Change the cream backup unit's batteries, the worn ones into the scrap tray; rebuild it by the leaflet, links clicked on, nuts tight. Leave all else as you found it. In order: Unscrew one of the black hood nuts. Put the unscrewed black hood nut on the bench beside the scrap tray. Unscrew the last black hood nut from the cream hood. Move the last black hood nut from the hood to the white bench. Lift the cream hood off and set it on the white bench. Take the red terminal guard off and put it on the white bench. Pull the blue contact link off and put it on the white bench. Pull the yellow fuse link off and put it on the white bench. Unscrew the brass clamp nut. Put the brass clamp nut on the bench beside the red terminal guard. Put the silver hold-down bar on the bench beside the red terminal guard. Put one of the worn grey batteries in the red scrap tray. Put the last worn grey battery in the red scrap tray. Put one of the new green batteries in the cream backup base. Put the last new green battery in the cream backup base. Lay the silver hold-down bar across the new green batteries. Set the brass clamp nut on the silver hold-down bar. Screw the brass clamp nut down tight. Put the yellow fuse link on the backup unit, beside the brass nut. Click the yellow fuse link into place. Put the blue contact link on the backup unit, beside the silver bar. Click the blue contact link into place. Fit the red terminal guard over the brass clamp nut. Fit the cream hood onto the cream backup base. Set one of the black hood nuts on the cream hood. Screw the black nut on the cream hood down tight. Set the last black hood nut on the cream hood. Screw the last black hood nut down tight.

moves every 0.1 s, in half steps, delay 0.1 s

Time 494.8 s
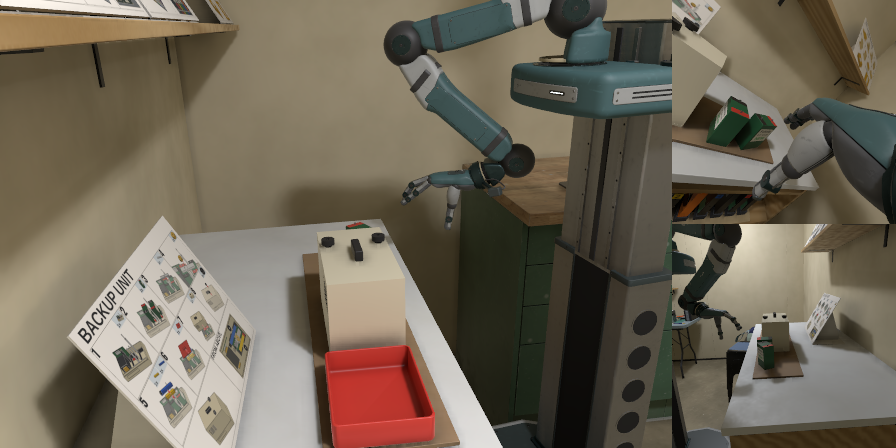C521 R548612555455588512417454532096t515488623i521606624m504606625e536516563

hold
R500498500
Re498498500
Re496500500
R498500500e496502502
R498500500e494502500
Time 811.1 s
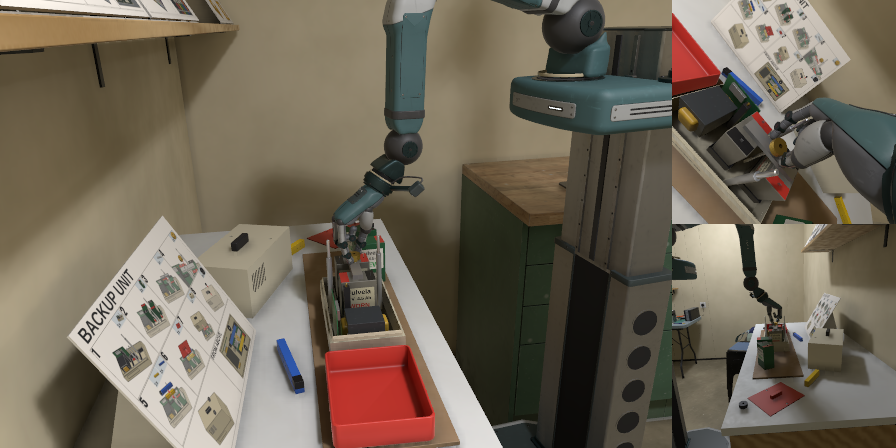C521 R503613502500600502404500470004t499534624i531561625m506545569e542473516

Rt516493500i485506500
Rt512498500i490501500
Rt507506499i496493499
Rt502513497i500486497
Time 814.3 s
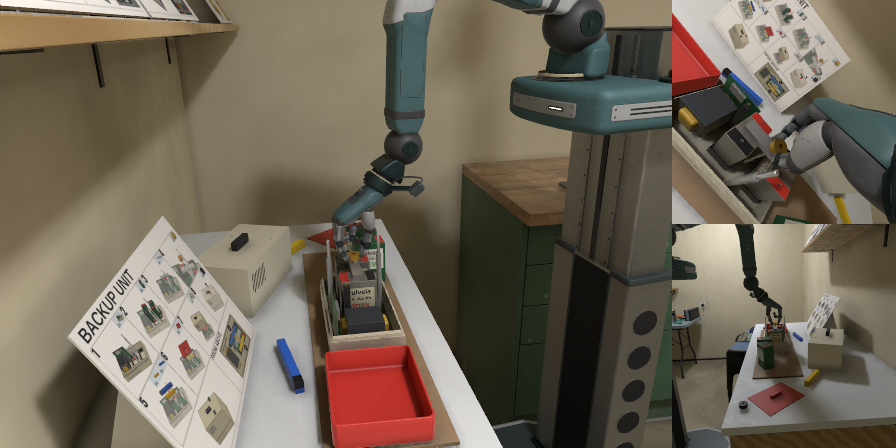C521 R503613501499600502405500470009t511531624i518564626m506545569e542473516

Rt501514497i501486496
Rt501500501i502500500
Rt500497501i502503500
Rt500495500i501504500
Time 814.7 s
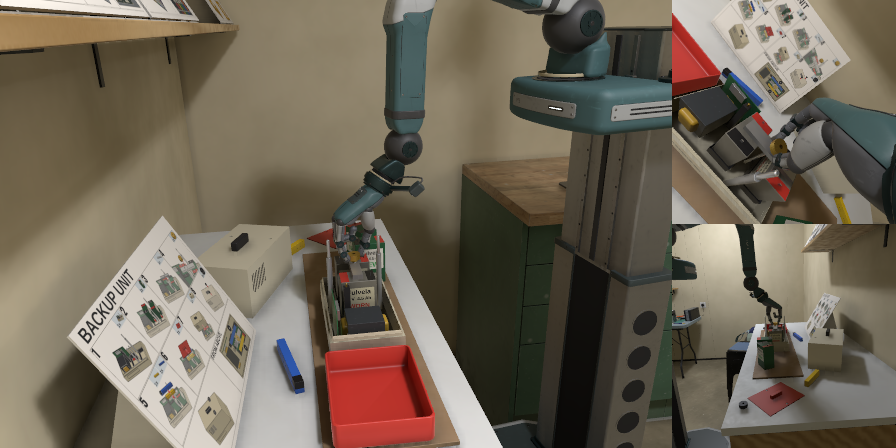C521 R503613501499600502405500470008t508531624i520564626m506545569e542473516

Rt501496500i499503500
Rt504497500i497503500
Rt506498500i494502500
Rt507499500
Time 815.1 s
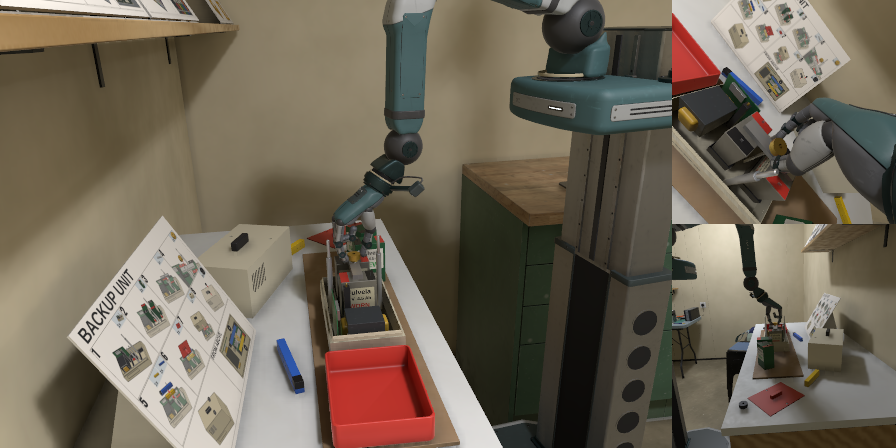C521 R503613502500600502404500470015t510526624i520568626m506545569e541473516

Rt504503499i497498499
Rt502509498i500491498
Rt501515497i502485497
Rt501515497i502485497
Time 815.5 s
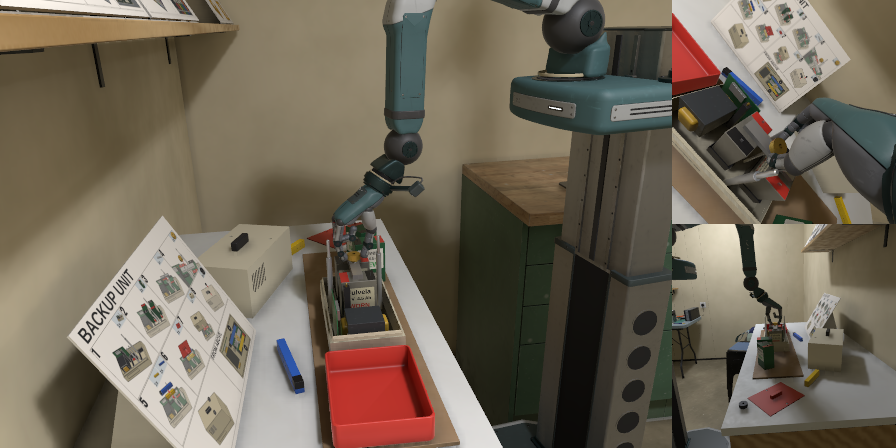C521 R503613502500600502404500470012t516528624i515566625m506545569e541473516

Rt497513497i502486497
hold
hold
hold
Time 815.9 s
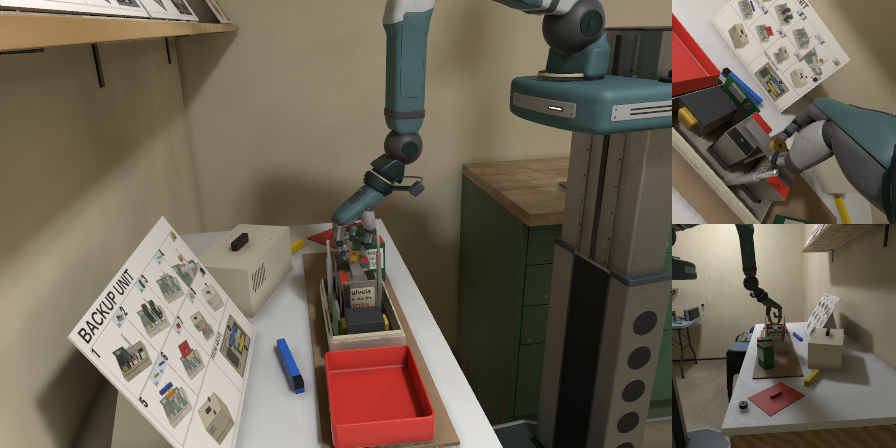C521 R503613501499600502405500470009t515530624i516565626m506545569e542473516

Ri502486496
hold
hold
hold
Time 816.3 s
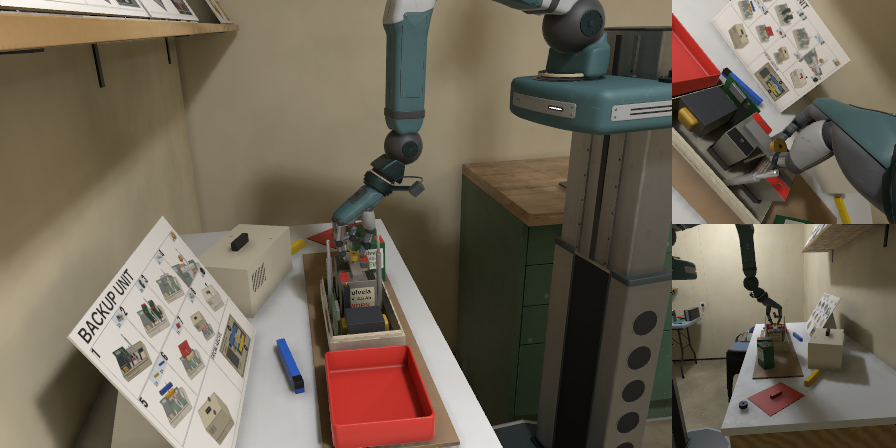C521 R503613501499600502405500470009t514530624i516564626m506545569e542473516

hold
Rt503509498i501491498
Rt502500499i500499499
Rt501495500i499504500
hold
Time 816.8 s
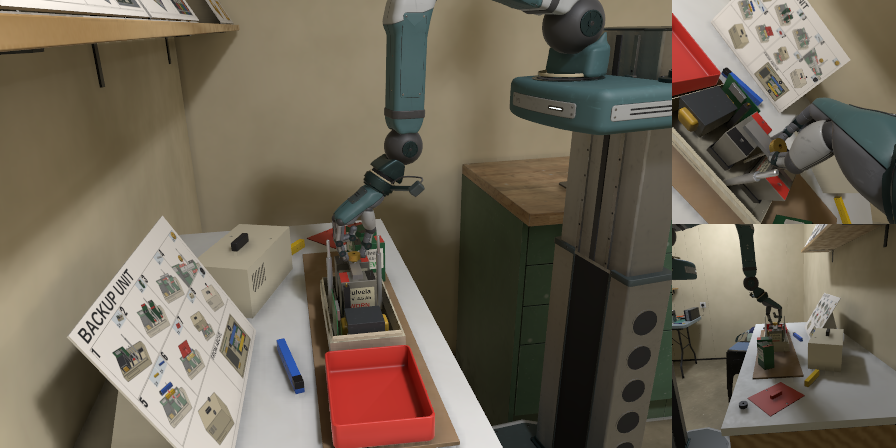C521 R503613501500600502404500470011t515529624i516565625m506545569e542473516

Ri500503500
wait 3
Rm500499503
Rm500499504
Rm500499504
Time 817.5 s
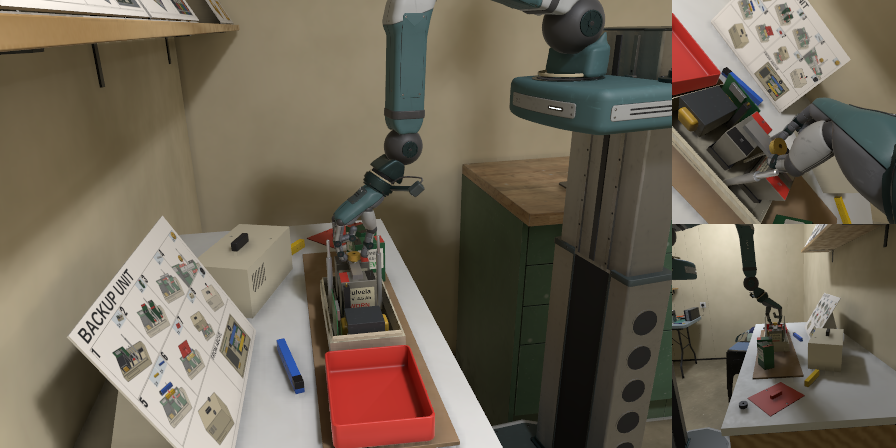C521 R503613502500600502404500470016t515526624i516569625m506544570e541473516

Rm500500502
Rm500500501
Rt500504500i499495500
hold
Ri500495500
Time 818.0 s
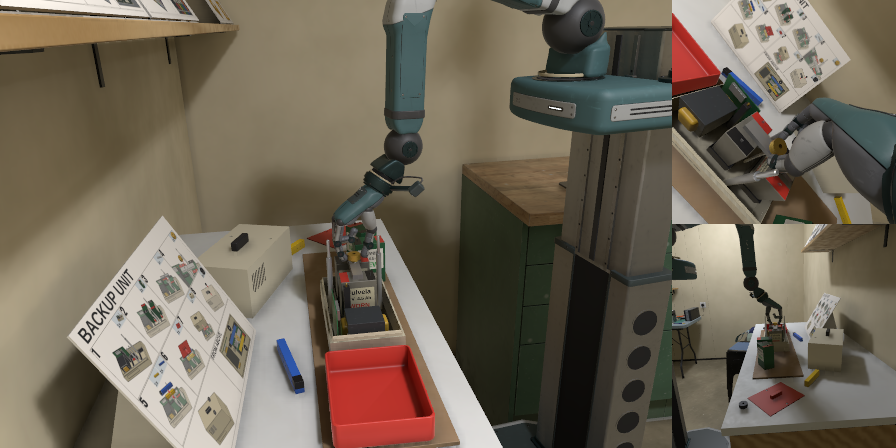C521 R503613501500600502405500470015t515526624i515568625m506543574e542473516

Rt500503501i500499500
Rt500502500i500496499
Rt501507498i502490497m500500498
Rt501512496i502485496m500500497
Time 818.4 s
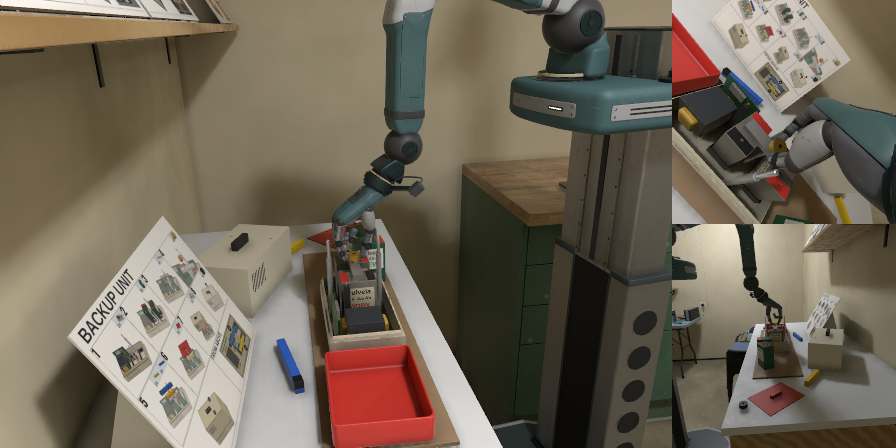C521 R503613501500600502405500470011t515529625i515566626m506543574e542473516

Rt501513496i502485496m500500497
R500500500t501513496m500500497
Rm500500497
Rm500500497
